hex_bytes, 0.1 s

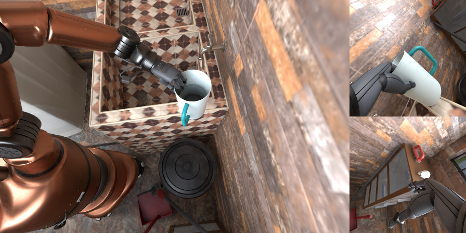R -201 424 -216, 0 100 0, 79 0 -62, 81, tips 13 -10 103, 18 89 104, 3 90 105, -11 90 102. L -26 520 283, 32 93 -20, -84 37 39, 0, tips 13 -35 104, 17 -48 104, 4 -45 105, -10 -50 101. Camera 987, -6 94 34, 100 6 0

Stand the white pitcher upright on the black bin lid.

8008008008008008000008008008008008008008008008008008008008C977988B7FB81281EFFF800800800800800800800800800800800800
